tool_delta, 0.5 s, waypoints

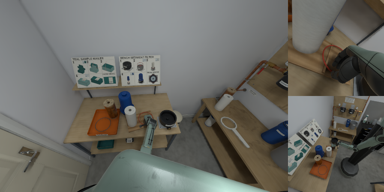R 30 975 523, 0 100 0, -14 0 99, 16, tips 20 40 148, 30 75 149, 8 76 149, -13 48 79. Base. Head -75 46. Camera 1020, 0 72 70, 100 0 0

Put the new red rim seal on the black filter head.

R501499516500500500505t500495501i501502500m500500500r500500502 E501500
